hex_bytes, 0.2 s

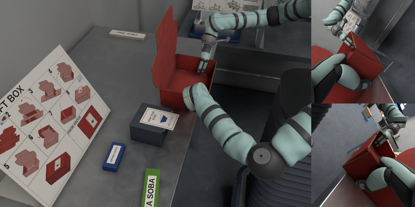R 190 738 1043, -20 98 1, -29 -5 -96, 7, tips 14 34 104, 17 53 104, 4 54 104. L 128 738 805, -16 97 20, -26 16 -95, 5, tips 12 -27 105, 18 -44 105, 4 -45 105. Base. Camera 1556, -1 67 75, 100 1 0

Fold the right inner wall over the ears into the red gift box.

80D7FC81F800800800FFF80080080080080080080080080080B809819800800800FFF800800800800800800800800800800800800
